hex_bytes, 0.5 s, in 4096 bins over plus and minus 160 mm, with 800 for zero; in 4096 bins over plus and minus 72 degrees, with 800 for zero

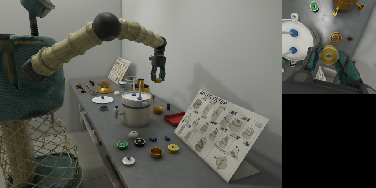R 125 276 1223, 1 100 1, 91 -2 42, 51. Base. Camera 557, 1 31 95, 100 -4 0

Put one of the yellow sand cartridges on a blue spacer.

87F2E4501800800800A2C800800800
